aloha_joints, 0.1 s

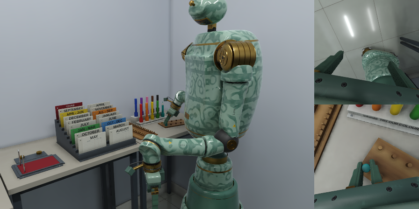R joints -37 -5 51 121 57 -71 0, 140 -497 834, 44 -23 -87, -47 -88 0, 17. L joints 2 -1 2 98 39 -119 38, 355 247 775, 0 0 -100, 0 -100 0, 110. Torso joints 413. Base. Camera 474 1032 1321, -17 -96 -23, -98 18 -1
[0.042, -0.015, 0.032, 1.707, 0.687, -2.072, 0.667, 1.00, -0.644, -0.092, 0.882, 2.113, 0.992, -1.247, 0.005, 0.15, 0.413, 0.000, 0.000, 0.000]

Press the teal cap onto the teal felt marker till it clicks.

[0.042, -0.015, 0.033, 1.707, 0.687, -2.072, 0.667, 1.00, -0.649, -0.092, 0.884, 2.119, 0.997, -1.250, 0.008, 0.00, 0.413, 0.000, 0.000, 0.000]
